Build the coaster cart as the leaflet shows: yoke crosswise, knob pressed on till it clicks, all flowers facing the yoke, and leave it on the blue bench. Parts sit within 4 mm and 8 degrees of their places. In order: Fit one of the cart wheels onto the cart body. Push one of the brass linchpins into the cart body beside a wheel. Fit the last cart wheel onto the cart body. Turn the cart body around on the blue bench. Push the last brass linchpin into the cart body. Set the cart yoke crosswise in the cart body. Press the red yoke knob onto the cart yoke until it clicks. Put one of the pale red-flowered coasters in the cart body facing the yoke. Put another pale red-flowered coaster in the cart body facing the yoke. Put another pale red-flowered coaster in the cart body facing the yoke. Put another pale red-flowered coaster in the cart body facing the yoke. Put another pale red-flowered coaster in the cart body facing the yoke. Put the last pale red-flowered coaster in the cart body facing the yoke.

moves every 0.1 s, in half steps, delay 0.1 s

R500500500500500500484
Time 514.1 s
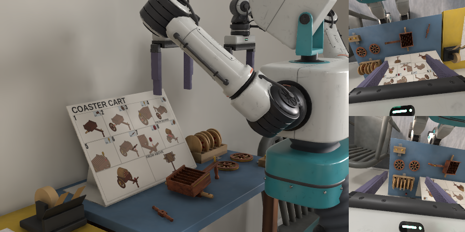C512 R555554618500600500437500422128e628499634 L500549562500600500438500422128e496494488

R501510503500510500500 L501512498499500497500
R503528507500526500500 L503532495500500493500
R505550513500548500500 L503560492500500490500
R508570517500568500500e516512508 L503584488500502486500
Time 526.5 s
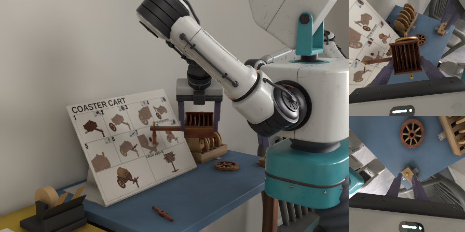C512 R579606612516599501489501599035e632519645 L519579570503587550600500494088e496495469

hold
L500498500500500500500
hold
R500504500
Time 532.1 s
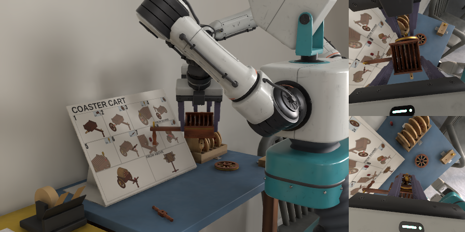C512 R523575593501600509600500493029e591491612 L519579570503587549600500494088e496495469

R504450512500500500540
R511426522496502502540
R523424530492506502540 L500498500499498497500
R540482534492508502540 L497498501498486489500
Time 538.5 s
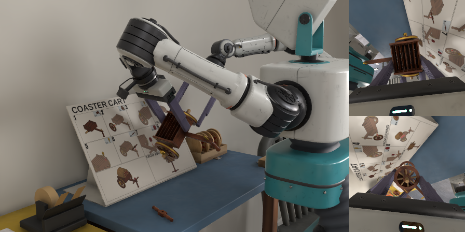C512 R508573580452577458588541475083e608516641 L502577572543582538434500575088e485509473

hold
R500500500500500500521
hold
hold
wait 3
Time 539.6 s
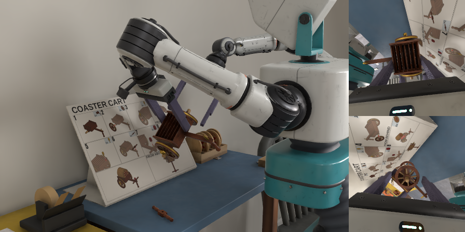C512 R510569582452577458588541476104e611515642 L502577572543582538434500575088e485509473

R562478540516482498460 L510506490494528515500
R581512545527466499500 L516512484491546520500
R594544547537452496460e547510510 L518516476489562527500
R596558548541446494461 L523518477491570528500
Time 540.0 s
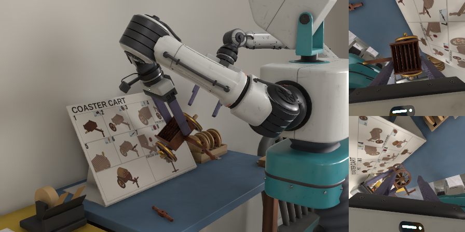C512 R527571592462585463590543506064e623517644 L505580568539590518464497593088e486507482

R597558546539444493500 L527518477494574527500
R598558547534442489500 L534520482500576529500
R600556548531440487500 L542522488504578529500
R600556548528438487500 L549522495505582528500e524478540
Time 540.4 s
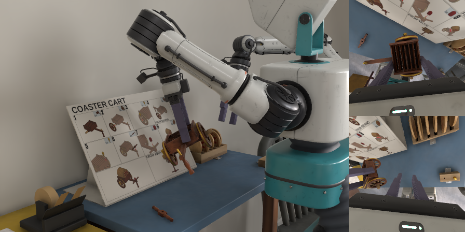C512 R549584603482595475579529555035e631522646 L513584564521598499523496597088e490504492

R598556547525438485500 L554522503509584526500
R598554547521438483500e530518501 L563524514514584522500
R596554548520436482500e533518501 L572524525518586517500
R596552548516438480500e530522501 L581524538517588511500
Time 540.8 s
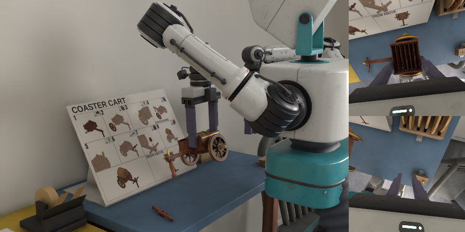C512 R571596613503599488545510589035e640527647 L527590567502600501579498562088e495501501

R589548543512444479500e524522500 L587524547516588508500
R562544530507460483500 L591526555515588506500
R533536515504478491500 L590530556517584504500
R513520506501490496500 L560542540522558500500
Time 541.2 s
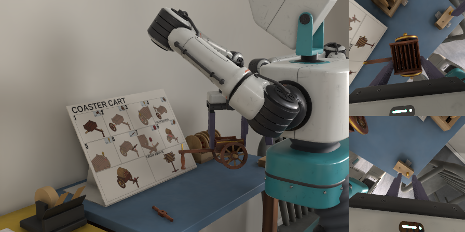C512 R585606620517599497516500599035e644531647 L546596579501599512600500498088e499505517

L529554517526528498500
R498500499 L511548502519508496500
L502532497509500497500
L498516499
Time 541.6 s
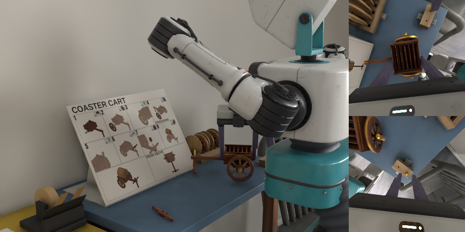C512 R585607621517598497515501599035e644532647 L551607581504597526599499485088e498509518

hold
hold
hold
R498520499 L498502499500500500527
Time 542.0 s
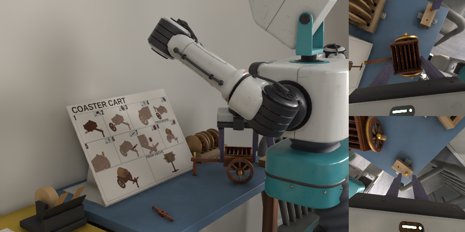C512 R585607621517598497515501599035e644532647 L551607581504597526599500485088e498509518

R498538499
R498540499502500501500 L500500500
R498532499502502501465
R498518499
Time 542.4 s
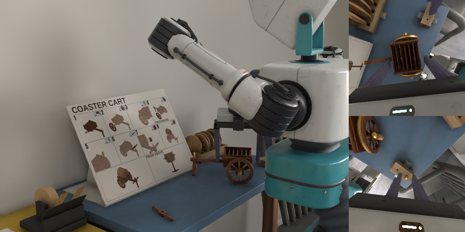C512 R585615620517598497515500599035e642534648 L550607581504597526599500485115e498509518

R500506500500500500500
hold
hold
hold
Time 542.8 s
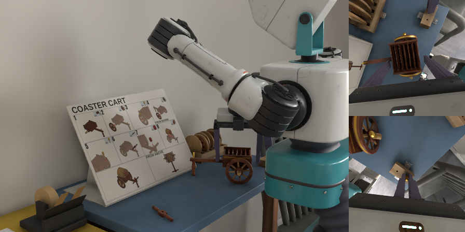C512 R585615620517598497515500599010e642534648 L550607581504596526599500485115e498509518

R500494500 L500496500
R500474500 L499478494e502484487
R497450498 L496456485
R485428483500494500500 L484444470498496499500
R468412469500488500500e462450496 L469444453495490497460
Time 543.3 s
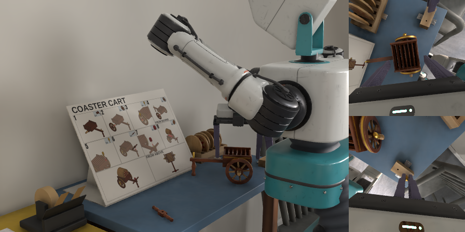C512 R584608620517599498515500599010e642531648 L550601578504596526599500485115e497504511

R455406455500486500500e442438492 L447468432491480496460
R445408446499482502500e430440489 L426496416488472497460
R443418435499474502500e422442483 L418510411486470495500
R443434423498462503500e415446476 L416510409486470495500
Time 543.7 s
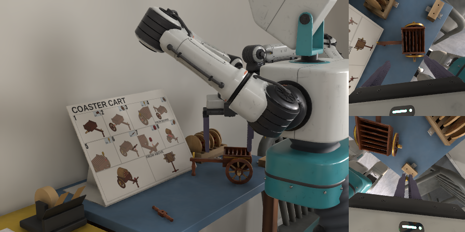C512 R574587609516599500501500600010e627517645 L536595562503598520600496502107e489505491

R450466410498444503500e408458472 L418510408487468498460
R455498399498428503500e399474468 L416510409487468498470
R459520393498418503500e390484459 L416510409486468500500
R460528391498416503500 L416510409486468500500
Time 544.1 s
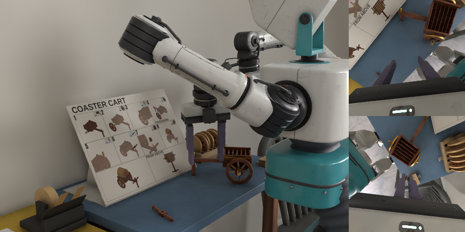C512 R563582588512599506456500590010e604510637 L518597542503599512596494527075e485511466

R461536394501414503500 L416512409487470501500
R458546401503412499500 L417518412487472501500
R457564428502418497500 L422536418489476502500e507570422
R460578459502428497500 L432554430491482503500e505578436
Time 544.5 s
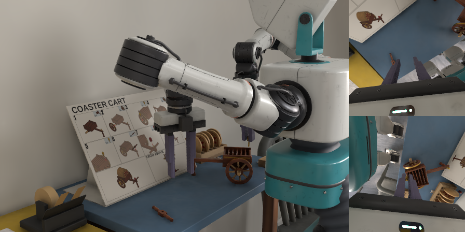C512 R554591566506599515410499543010e579513622 L501601522502600504588497548045e487524445

R474566492501454498500 L455558453493490503500e505556460
R489544512500480500500 L475548476496494502500e501534484
R498522513 L488526492
R500506507
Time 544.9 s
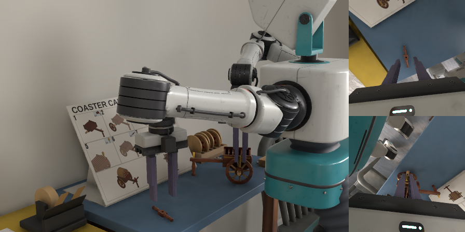C512 R550603564503599517401501515010e574520621 L493612513501600500584499554045e488533439

L498500499
hold
R500500500 L500500500
R497504501
R497508501501500503500
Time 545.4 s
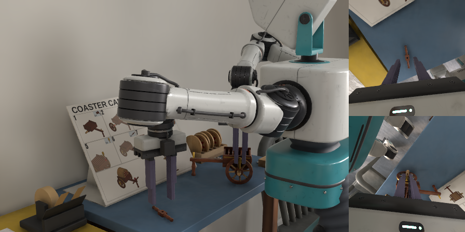C512 R550603565503599517401500515010e574520621 L492612513501600500584499554045e488533439

R500510500
R500512500
R500514500
R500518500
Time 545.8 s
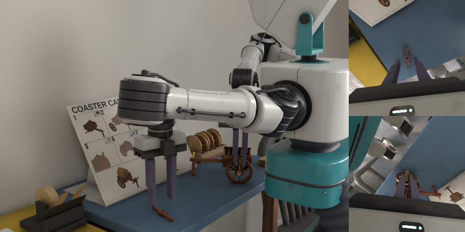C512 R550606565502599517401499515010e574521621 L492612513501600500584500554045e488533439

R500518500
R500516500
R500510500
hold
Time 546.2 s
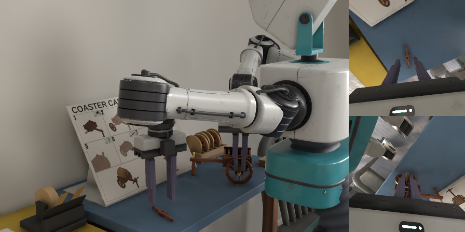C512 R550610565502599517401499515010e573523621 L492612513501600500584500554045e488533439

hold
hold
R500500500498500499519 L502522501
L503544502501500503500
L501546503e492522504
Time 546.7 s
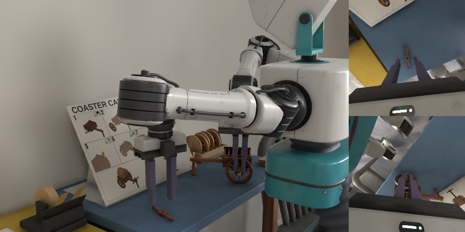C512 R550610565502599516401500515010e573523622 L492616513500600500584500554045e487534440

L499536502500500500460
L500522500500500500460
L500508500500500500460
L500500500
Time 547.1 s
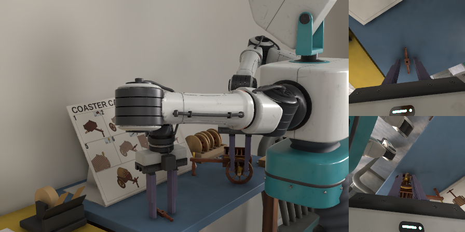C512 R550610565502599516401500515029e573523622 L493622514500600500584500554045e486537441

L500498500500500500460
L500498500500500500478
hold
L500500500
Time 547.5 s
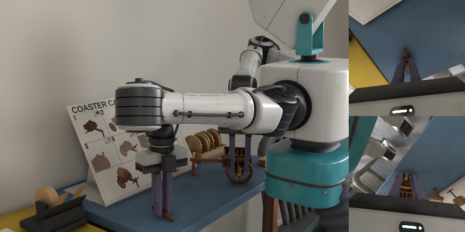C512 R550610565502599516401500515029e573523622 L492622514500600500584500554015e486537441

R498496499 L500496500
R497478491 L500476500
R494454484502502501516 L500452500
R488430497501510506500e516458494 L502428504500502500500
R478418521499520509500e537454513 L503408509
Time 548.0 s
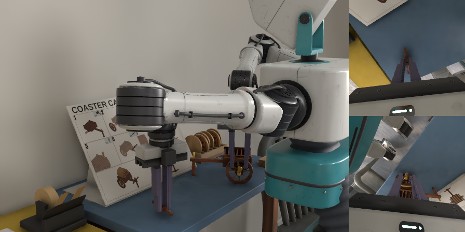C512 R549603563502599517401499517029e574517620 L492615514500600500584500554015e487535440

R466438561498536513500 L505398525500506500500
R454468592498552521500 L506402545498512499500
R449488608496560524500 L504428573498518499500
R448494612495562525500 L502458600498522499500e477442605
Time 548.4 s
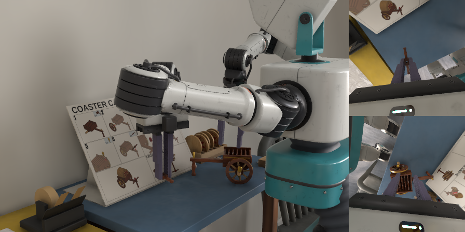C512 R540591578494599516413487547045e587514630 L493593521500600500588500548015e485525449

R448498612493562524500 L499482615500524500500
R448498609490560525500 L498496617502524501500
R449498608490560525500e551516532 L505502617503526499500
R448498609489560524500e544516525 L515502617502530501500
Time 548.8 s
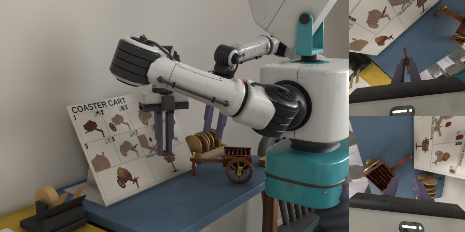C512 R528590602483598514448479582045e600519639 L494589546500600499595500531015e481517476

R448498609486560524500e538522523 L536502611502534501500
R449498611485560526500e531524519 L553502604503536499500
R448496609483558525500 L567504594504536501500
R447502607482556524500 L574510587502534501500
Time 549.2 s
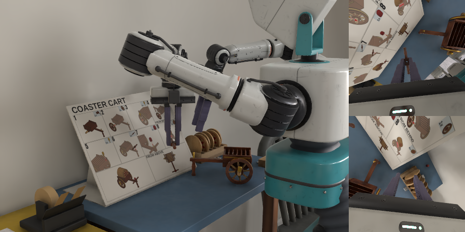C512 R517590627472595513494484599045e607524644 L503590570500600499600500505015e485517501

R443522599484548520500 L564528584502528501500
R439546587487536515500 L547544577503520499500
R438568567492522512500 L524546550503512499500e520520550
R443580546497512508500 L508540524
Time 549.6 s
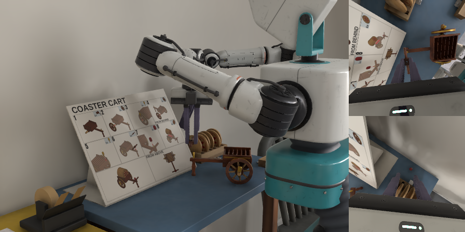C512 R504597648464592512529498596045e602533644 L515596588499600500599500486015e492521518

R460572526 L502524508
R477554513502500501500 L499508502500500500500
R489528502 L498500499
hold
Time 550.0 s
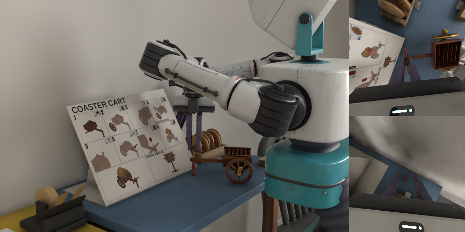C512 R497611654463592513533500595045e596539643 L516601590499600500599501485015e492522519

hold
hold
L498504499
L499508497
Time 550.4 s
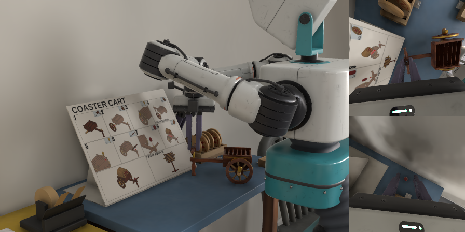C512 R497611654463592513532499595045e596539643 L516601590499600500599501485015e492522519

L499512497502498501500
L500512500
L500514500
R499500502 L500518500
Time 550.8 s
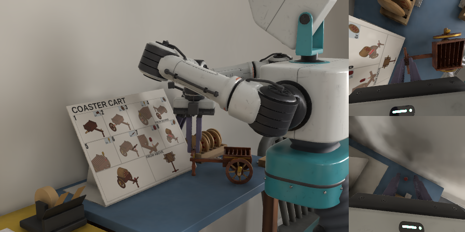C512 R496611654462592513532499595045e596539643 L516603589499600501599501486015e491523519

L500520500
L502518501
hold
L500502500
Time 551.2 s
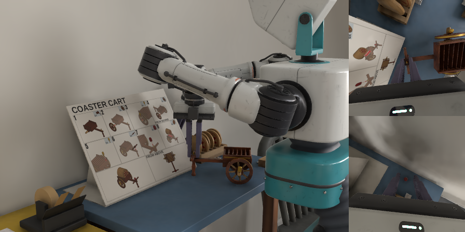C512 R496611654462592513532499595045e596539643 L516607589499600501599501486015e491525520

hold
hold
R501522498 L500500500500500500525
R502544497499500502500
R502548497
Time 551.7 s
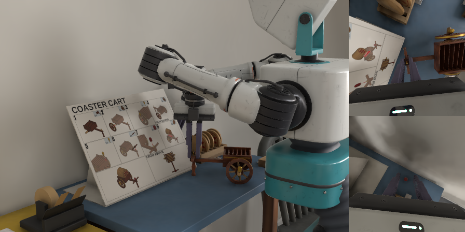C512 R496614654462592513532499595045e596542643 L516607589499600501599501486015e491525520

R503536499500500500460
R503520499500500500460
R500508500500500500460
hold
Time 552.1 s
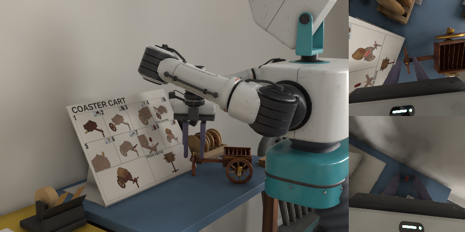C512 R497621653462592513532500595045e596544643 L516607589499600501599501486040e491525520

hold
R500498500500500500475
hold
hold
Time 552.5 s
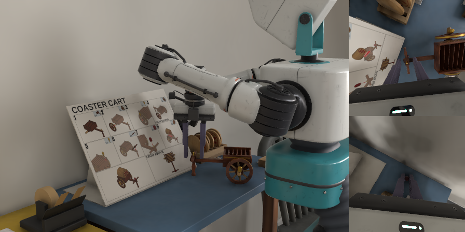C512 R497621654462592513532500595015e596544643 L516607589499600501599501486040e491525520

R500496500 L498496499
R500476500 L499476497
R501452498e504472501 L499454487
R511430491e515458503 L498452450
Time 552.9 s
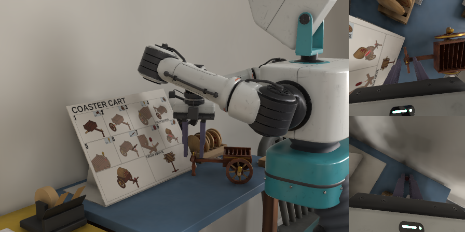C512 R497617653462592513532500595015e597541643 L516604589499600501599501486040e491522518

R525416481 L496462410
R544412464 L490472390499500497500
R556416449 L488480383
R555426433498502499500 L476484382e474490386
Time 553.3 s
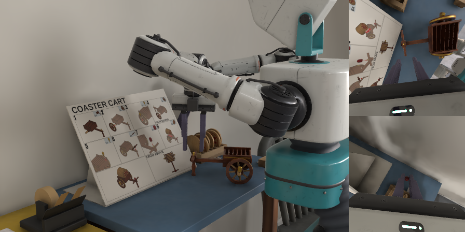C512 R504599648462591513532500595015e606531645 L514596569499600501599501486040e483518497

R543436418 L459484385e483496379
R526454401498504499500 L439484398
R512470390499506497500 L421484410
R501478385499506497500 L409484424
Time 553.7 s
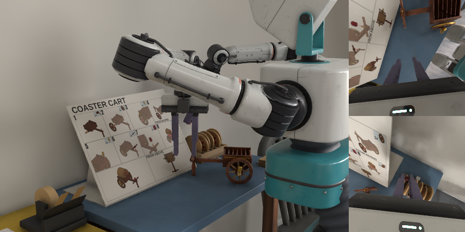C512 R512586628462591514535500594015e608523644 L504592545500600502599501486040e481520470

R499482384498506499500e451464469 L406486436
R503498386499506502500e449470468 L422488452
R506518391499506502500e445482467 L445492467497500501500
R508548409e449496472 L470496484
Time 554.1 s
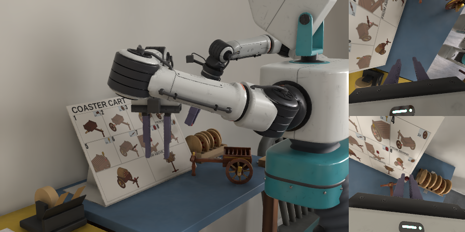C512 R513584603462591516539500592015e596516637 L486589533500600501599500486040e482524456

R512572433e455516481
R509568462e470524491
R504548483
R502524494
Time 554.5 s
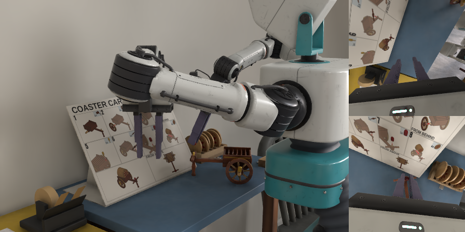C512 R515598590463591516540500592015e589520634 L484589531500600500599500486040e482525456

hold
hold
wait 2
R500504500
R500508500
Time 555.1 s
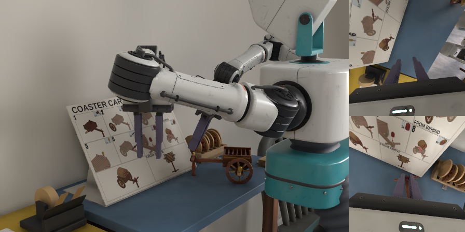C512 R515599590462591516540501592015e588521634 L484589531500600500599500486040e482524456

R500512500502500501500
R498512499
R498512499
R500512500
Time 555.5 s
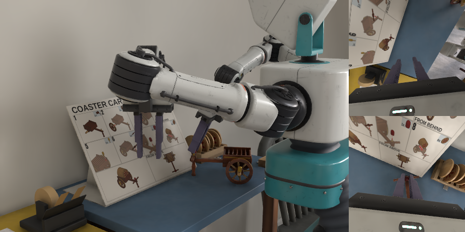C512 R515602590462591516540500592015e587522634 L484589531500600500599500486040e482524456

R500514500
R500514500
R500518500
R502522501499500497500
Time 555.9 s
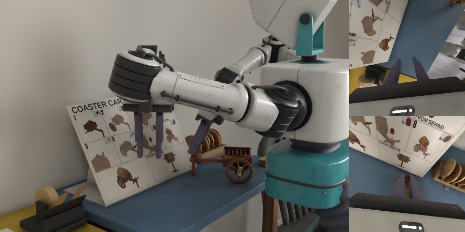C512 R515603590461591517540500592015e587523634 L484588531500600500599500486040e482524456

R502522501
R502520501
R502508501
R502498501
